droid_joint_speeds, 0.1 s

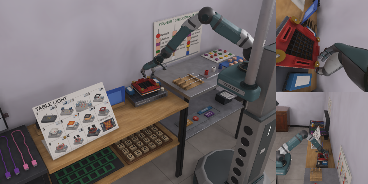R joints -33 51 93 -7 -28, 612 351 134, 28 -16 -95, 58 82 3, 31, tips 15 23 124, 24 70 125, 6 70 125. Torso joints 733. Base. Camera -704 1293 1033, 71 -46 -54, -56 -83 -3

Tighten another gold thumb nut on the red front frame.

[0.01, 0.04, -0.01, -0.03, -0.01, 0.67, 0.000, 0.000, 0.000, 0.000, 0.000, 0.000, 0.000, 0.000, 0.000, -0.001, 0.000, 0.000, 0.00]
